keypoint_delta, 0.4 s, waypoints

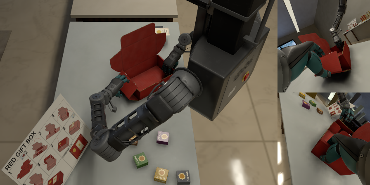R 193 1382 1295, -5 100 -1, -74 -5 -67, 5, tips 16 36 124, 21 56 125, 4 55 125, -12 53 122. L -71 1302 1111, 32 78 54, -40 63 -67, 67, tips 15 -6 125, 21 -88 126, 4 -88 125, -12 -88 122. Base. Camera 1416, 1 77 64, 100 -1 0

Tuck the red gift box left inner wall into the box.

R501500500496500498503500504t501514495i499491496m500496498r500497499 L510547505515489526505465519t500500500i500500500m500500500r500500500 B500500500
